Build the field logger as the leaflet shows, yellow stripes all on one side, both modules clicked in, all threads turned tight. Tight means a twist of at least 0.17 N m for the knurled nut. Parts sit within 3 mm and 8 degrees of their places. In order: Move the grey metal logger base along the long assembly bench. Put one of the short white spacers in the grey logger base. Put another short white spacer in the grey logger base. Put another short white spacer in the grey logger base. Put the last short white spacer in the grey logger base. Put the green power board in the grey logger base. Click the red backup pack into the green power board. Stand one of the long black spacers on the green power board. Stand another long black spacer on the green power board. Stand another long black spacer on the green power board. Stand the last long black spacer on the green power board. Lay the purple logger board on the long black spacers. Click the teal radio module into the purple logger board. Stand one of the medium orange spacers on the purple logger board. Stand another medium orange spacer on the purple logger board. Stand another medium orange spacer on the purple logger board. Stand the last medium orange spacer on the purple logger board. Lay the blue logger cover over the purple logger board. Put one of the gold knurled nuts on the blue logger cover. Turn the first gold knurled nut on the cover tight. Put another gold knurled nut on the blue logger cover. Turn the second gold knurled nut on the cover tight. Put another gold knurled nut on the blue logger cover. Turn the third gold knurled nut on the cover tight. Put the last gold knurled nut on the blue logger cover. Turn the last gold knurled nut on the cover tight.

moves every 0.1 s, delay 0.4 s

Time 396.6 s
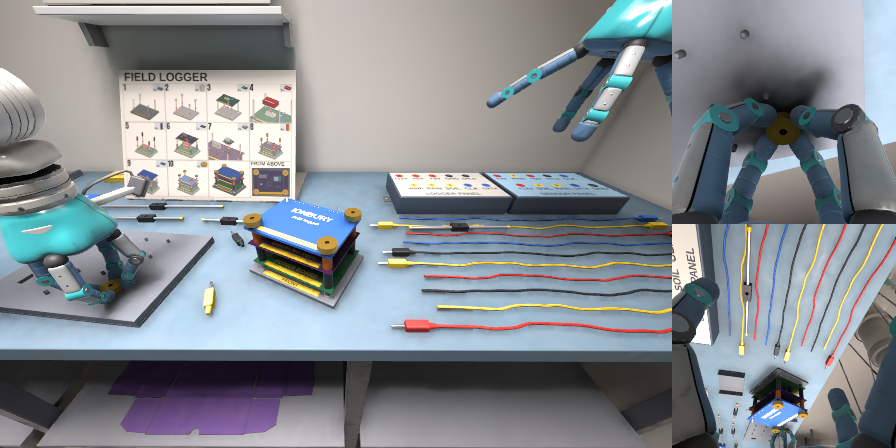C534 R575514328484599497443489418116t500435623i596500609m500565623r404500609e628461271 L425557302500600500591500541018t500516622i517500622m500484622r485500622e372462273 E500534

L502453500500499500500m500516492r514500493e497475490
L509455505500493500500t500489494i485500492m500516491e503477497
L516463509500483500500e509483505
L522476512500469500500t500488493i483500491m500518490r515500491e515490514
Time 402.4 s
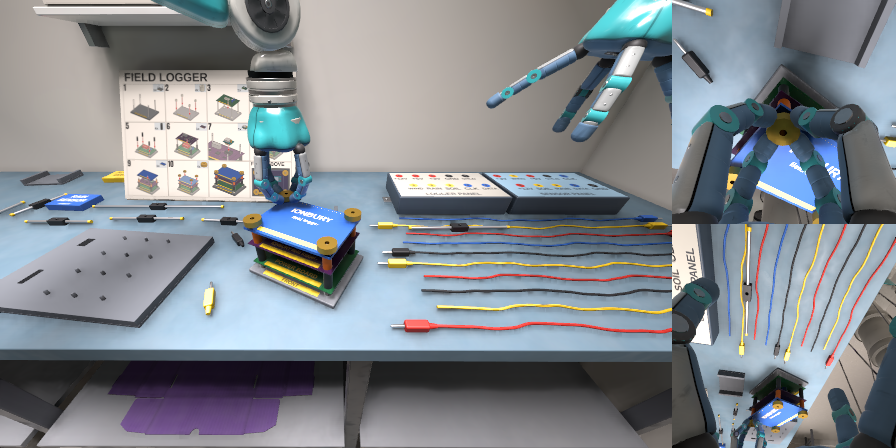C534 R575514328484599497443489418116t500435623i596500609m500565623r404500609e628461271 L481538332500600500565500576018t500515622i516500622m500484622r485500622e420463298 E500534

L500500500499558501500i484501492m497518490r515501492e501500500
L500500500500558500500t499487493i484501492m497518490r515501492
L500500499500559500500t499487493i484501492m497518490r515501492
L501500499499559500500t499487493i484501492m497518490r515501492
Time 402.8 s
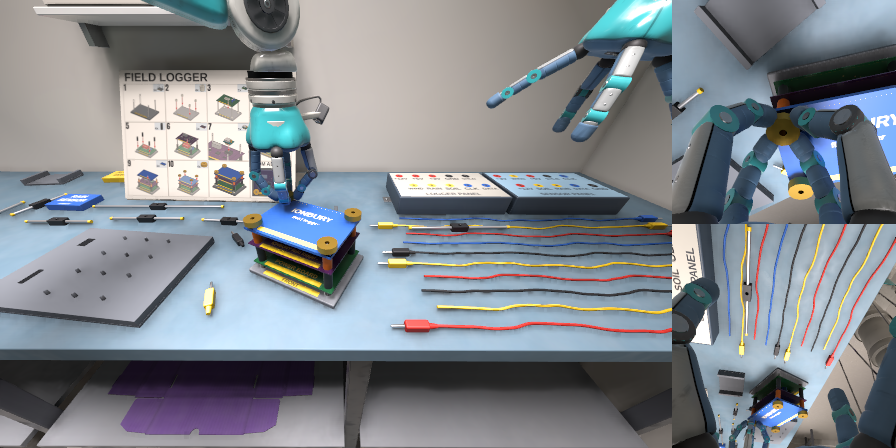C534 R575514328484599497443489418116t500435623i596500609m500565623r404500609e628461271 L481538332500600500600500498018t500515622i516500622m500484622r485500622e420464298 E500534

L501500499499559500500t499487493i484501492m497518490r515501492
L501500499500559500500t499487493i484501492m497518490r515501492
L501500499500559500500t499487493i484501492m497518490r516501492
L501500499499558500500t499487493i484501492m497518490r516501492
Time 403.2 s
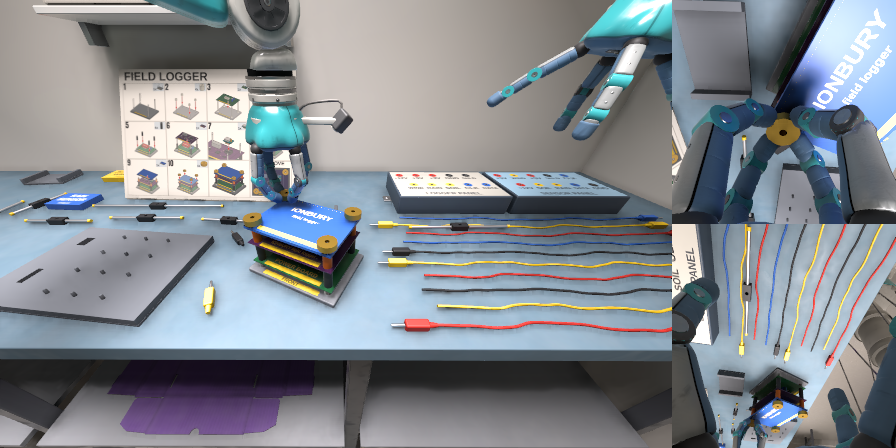C534 R575514328484599497443489418116t500435623i596500609m500565623r404500609e628461271 L480538332500600500563500422018t500515622i516500622m500484622r485500622e420464298 E500534

L501500499499559500500t500493497i492501497m498510496r508500497
L501500499500559500500t500499500i499500500m500501500r501500500
L501500499500545500500t500501500i501500500m500499500r499500500
L501500498500522500500t500503500i503500500m500497500r497500500
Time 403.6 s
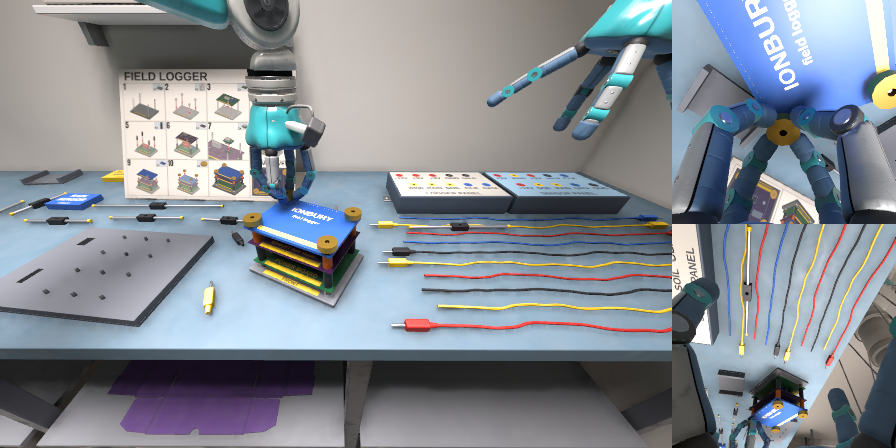C534 R575514328484599498443489418116t500435623i596500609m500565623r404500609e628461271 L480538332500600500480500402018t500515622i516500622m500484622r485500622e419466298 E500534

L501500498500493500500t500504499i504500499m500496499r496500499
L500499499500466500500i504500500
L500499499500451500500i502500500m500498500e501497500
L500498499501446500500t500502500r498500500
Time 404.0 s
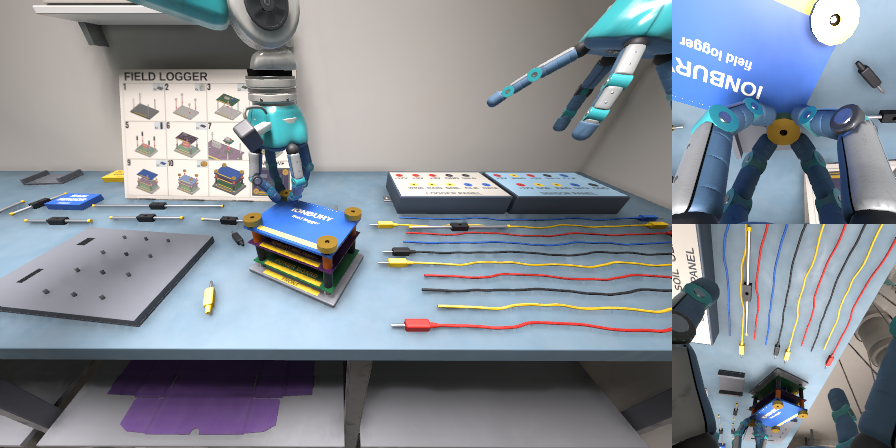C534 R575514328484599498443489418116t500435623i596500609m500565623r404500609e628461271 L480538332500600500420500440021t500517623i517500622m500483623r483500623e419467298 E500534

L500498500501445500500i501500501m500498501r498500501
L500498500500445500500t500502501r498500501
L500498499500444500500i501500501
L500498499501445500500i501500500
